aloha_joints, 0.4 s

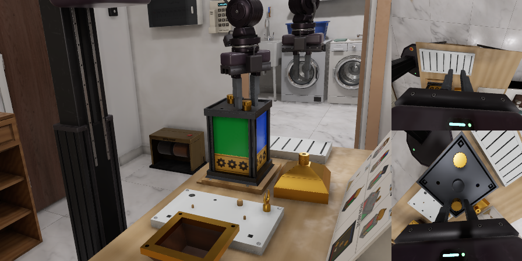R joints 99 2 -132 86 -49 11 -149, 466 -16 186, 0 0 -100, 60 80 0, 34. L joints 96 39 -125 81 -59 9 43, 534 278 206, 0 0 -100, 100 0 0, 18. Torso joints 944. Base. Camera 758 -798 376, -47 83 -29, 88 47 -6
[1.676, 0.688, -2.190, 1.422, -1.035, 0.153, 0.750, 0.16, 1.725, 0.043, -2.310, 1.506, -0.847, 0.191, -2.596, 0.31, 0.944, 0.000, 0.000, 0.000]

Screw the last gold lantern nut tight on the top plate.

[1.676, 0.688, -2.190, 1.422, -1.034, 0.153, 0.750, 0.16, 1.724, 0.042, -2.308, 1.506, -0.849, 0.190, -2.590, 0.00, 0.945, 0.000, 0.000, 0.000]
